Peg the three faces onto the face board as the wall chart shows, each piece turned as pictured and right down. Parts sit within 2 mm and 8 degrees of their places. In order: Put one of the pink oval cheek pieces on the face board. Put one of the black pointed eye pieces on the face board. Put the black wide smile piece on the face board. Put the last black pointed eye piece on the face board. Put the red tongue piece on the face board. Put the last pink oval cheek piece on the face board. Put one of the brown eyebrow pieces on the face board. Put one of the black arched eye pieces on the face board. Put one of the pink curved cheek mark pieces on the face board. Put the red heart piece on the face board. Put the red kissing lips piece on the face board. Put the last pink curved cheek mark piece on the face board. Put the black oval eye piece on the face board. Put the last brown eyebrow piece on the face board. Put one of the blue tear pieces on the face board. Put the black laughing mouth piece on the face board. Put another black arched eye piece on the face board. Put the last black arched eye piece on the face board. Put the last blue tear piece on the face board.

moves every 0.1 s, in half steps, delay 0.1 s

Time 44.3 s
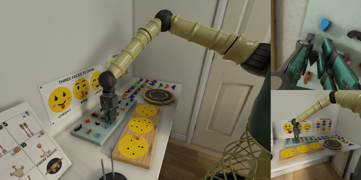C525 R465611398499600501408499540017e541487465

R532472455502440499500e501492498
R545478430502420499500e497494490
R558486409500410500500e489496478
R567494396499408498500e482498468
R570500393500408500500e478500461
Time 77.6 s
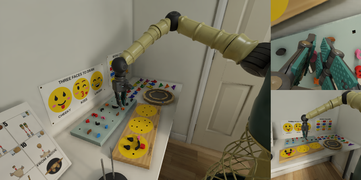C525 R479599416500600501413500450012e559485486

R527500383498534499500e456468432
R527500383498536499500e457470427
R526502381500536500500e455472422
R526504381500534500500e453476416
R527506383498534501500e457476413
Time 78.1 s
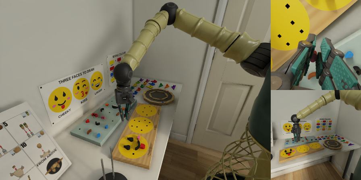C525 R486600384500600501402500481012e546477465

R527506383498536501500e459478408
R526508381498536501500e461480401
R525510384500534500500e465484400
R523512397500534500500
R520514414498534499500
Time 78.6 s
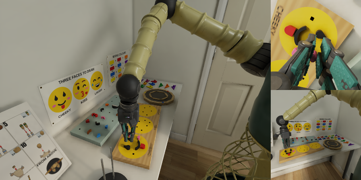C525 R493602356500600502401500511012e537472443

R515518441498528501500
R510522464498520501500
R505524482e488514481
R501524491e488520493
R499514498500500500500e493510496
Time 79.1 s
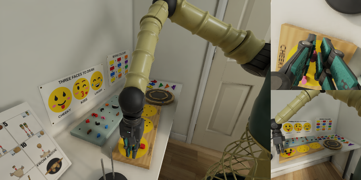C525 R495609343500600501404500529012e532473427

hold
hold
hold
hold
hold
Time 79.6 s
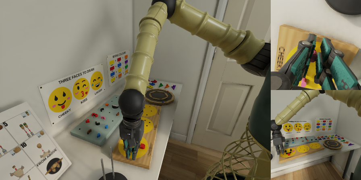C525 R495609343500600501404500529012e532473427

R500502500
R500504500
R500506500499498498500
R500506500
R500506500
R500508500
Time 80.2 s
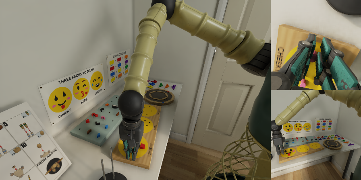C525 R495611344501600501404501528012e531474427

R500510500
R500508500
R500506500
R500506500
hold
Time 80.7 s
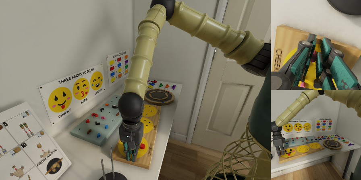C525 R495613344501600500404501528012e531475426

R500502500
hold
hold
R500502500500500500510
R500502500500500500506
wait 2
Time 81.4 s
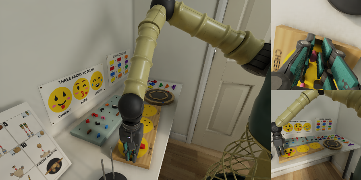C525 R495613344501600501404501528019e530476426

R501490498
R501476498
R495470504
R481474512501502502500
R460482527500504500500e504506528
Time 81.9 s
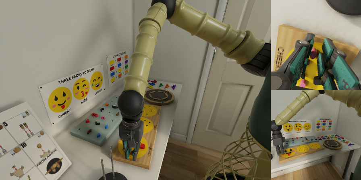C525 R494609344501600501404501528018e532473427

R435486541500506500500e502520539
R416490553500506500500e500526540
R405494560500506500500e496530535
R400498564500506500500e494532529
R398500565501506502500e492534523
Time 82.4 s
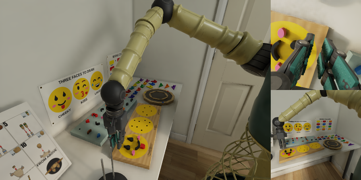C525 R477606355501600500406501533018e532478436

R400502564501506502500e491536517
R400500562501506502500e489538512
R409502557501506502500e487538506
R420506552501506502500e487536500
R437512540501504502500e488530495
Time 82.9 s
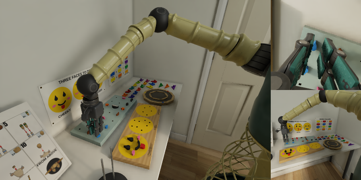C525 R448606374501600500408501539018e529490440

R460516525502504501500e489526493
R478512511
R492506502
hold
hold
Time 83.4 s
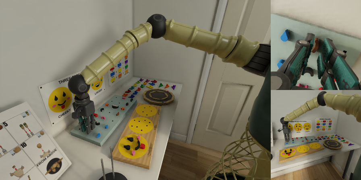C525 R440609379501600501409501541018e527495439

hold
R500512500
R502524499499500502500
R501520498
R500508500500500500482
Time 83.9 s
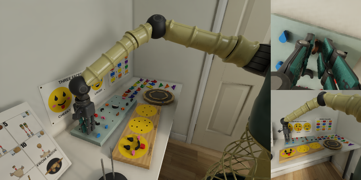C525 R440612379500600501409500541018e527496439

R500502500
hold
hold
R502498499
R502488499
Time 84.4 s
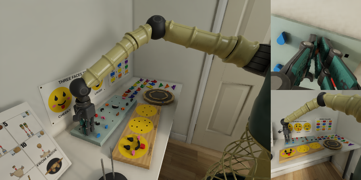C525 R440613379500600501409500541009e526496439

R502474499
R509466501
R521466508500498500500
R548470519500496500500e525466540
R574476530500494500500e537460560
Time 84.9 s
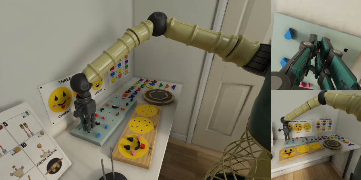C525 R444606381500600501408500540009e530489444

R593486538499494498500e544460570
R605494541499494498500e549462573
R610500544e551468572
R610500544501496498500e553472572
R612500545501494498500e555474569
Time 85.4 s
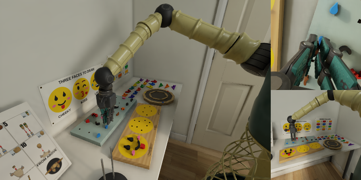C525 R467604390499600500407499536009e541481459

R608500544499494498500e556478567
R597502537499494498500e552486560
R581506532501494498500e542492548
R557514522501496498500
R536518514
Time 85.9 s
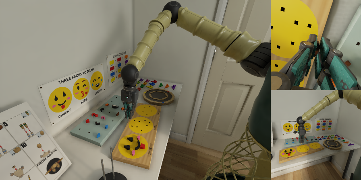C525 R494604401499600500405499530009e555476476

R517522507
R509522501
R504514501
R502504499500498500500
hold
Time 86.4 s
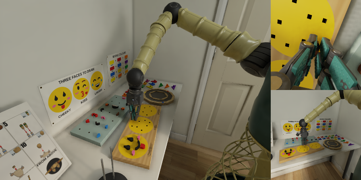C525 R499610403500600501405500530009e556477478

hold
hold
R499502498500498500500
R499506498
R500506500500498500500
R500506500
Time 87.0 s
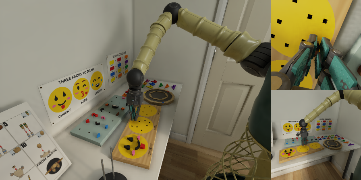C525 R499610403500600500404500528009e555477477

R500506500
R499508498
R501508498
R501508498e496508501
R499506498
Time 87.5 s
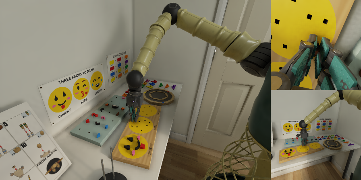C525 R499612403500600501404500528009e554478477

R499504498
hold
R502502499
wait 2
R499502498500500500510
R499502498500500500506
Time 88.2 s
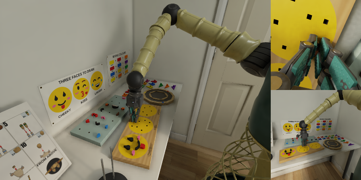C525 R499613403500600501404500528009e554478477

hold
R502500499
R502492499
R502478499
R493470498500490500500
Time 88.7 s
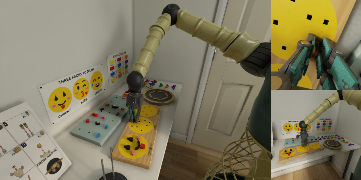C525 R499613403500600501404500528015e554478477

R478472496500472500500e504504505
R451480492500452500509e489516497
R423486488500438500500e474524485
R401490484500428500500e460532472
R390494481500426500500e453538464
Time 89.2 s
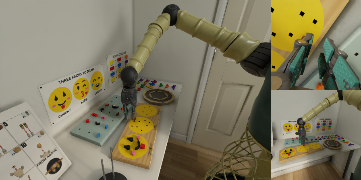C525 R489607401500600500400500495024e553480476

R385498481500426500500e449544457
R383500481501426502500e450546453
R390502481501424502500e454544453
R403506484499424502500e457546457
R427512487499434502500e467542466
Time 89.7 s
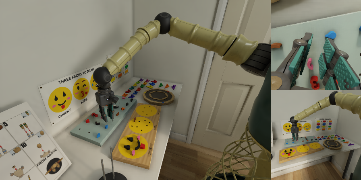C525 R456606396502600500432501427024e537494462

R451516492501450504500e478532477
R474514496501468504500
hold
R498500499501496502500
hold
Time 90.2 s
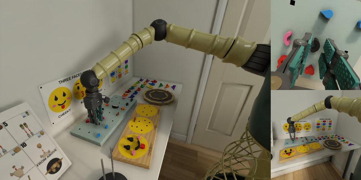C525 R446609395501600500459501409024e534499459

hold
R502512501
R502522501
R502520499
R499510498498500501484
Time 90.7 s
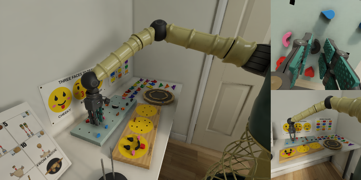C525 R447613395500600501459501409024e533501458

hold
R500498500500500500500
hold
hold
R502486499
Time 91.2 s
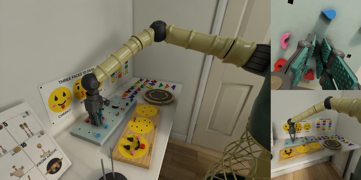C525 R446613395501600500460500409014e533501458

R504474499500502500500
R510466499500510500500
R523466501500524500500
R547470504500542500500e525466528
R574476509500556500500e535460539
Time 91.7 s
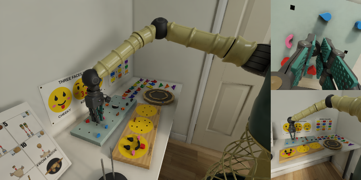C525 R450606395500600500448500415014e537494462

R595486509500564500500e543456543
R607494509499566498500e544456543
R612498510499566496500e544460541
R612498510501566496500e542462535
R612502510501566498500e543464533
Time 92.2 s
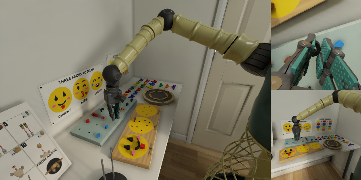C525 R474604397499600500412499453014e547485472

R610502510501566498500e543466533
R599502509499564498500e537470524
R584506508499562498500e528474517
R558512505501552498500e514484506
R534518502501538498500
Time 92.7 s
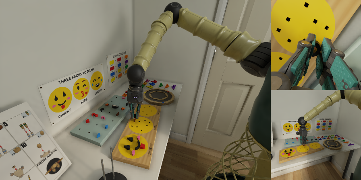C525 R501604400499600500401499512014e557476479

R516522499499520498500
R511522501
R504514501
hold
hold
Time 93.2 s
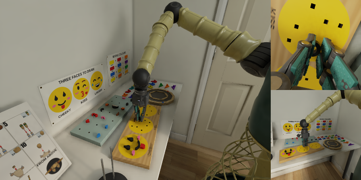C525 R506610400500600500404500529014e557476478

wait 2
R500502500
R500504500502500499500
R500506500
R500506500
R502508499
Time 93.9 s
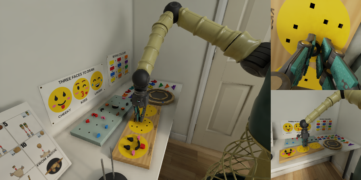C525 R506611400501600501404500529014e556476478

R502508499
R499510498
R499508498
R500506500
R500504500
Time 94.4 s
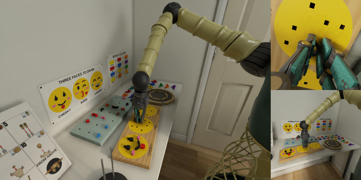C525 R506613400501600501404500529014e555477477

hold
hold
hold
R499500498500500500510
R499500498500500500506
hold
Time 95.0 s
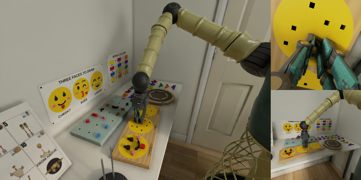C525 R506613400501600501404500529022e555477477

hold
R502492499
R502478499e512494511
R498470507e518494518
R490472522500502500500e522496523
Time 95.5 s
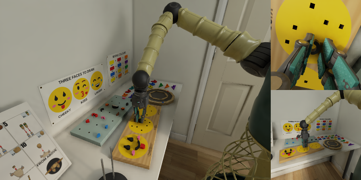C525 R506610400501600501404500529020e556476478

R478480544500504500516e529502533
R465484571500506500500e536512543
R455490593500506500500e542520554
R449494606500504500500e539526553
R446498611500504500500e535528546
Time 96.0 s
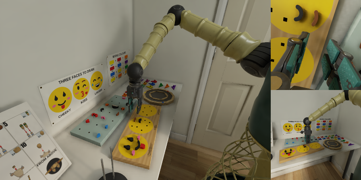C525 R498606418501600500406500533036e565478488

R446500611502506501500e531528541
R446500611502506501500e525528534
R446500611502506501500e521526529
R450502603e515526523
R456506589501504502500e507524515
